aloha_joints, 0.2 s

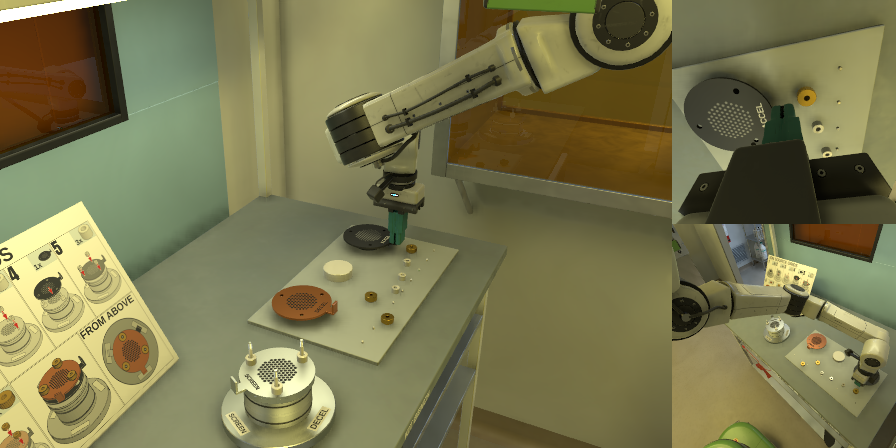R joints 1 60 101 74 -63 -73 17, 660 -355 44, 0 0 -100, -99 15 0, 3. Torso joints 551. Base. Camera 397 835 688, 29 -85 -45, -95 -32 0
[0.022, 1.053, 1.761, 1.286, -1.107, -1.267, 0.297, 0.03, 0.551, 0.000, 0.000, 0.000]

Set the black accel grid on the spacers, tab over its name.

[0.014, 1.066, 1.755, 1.312, -1.112, -1.286, 0.286, 0.00, 0.551, 0.000, 0.000, 0.000]
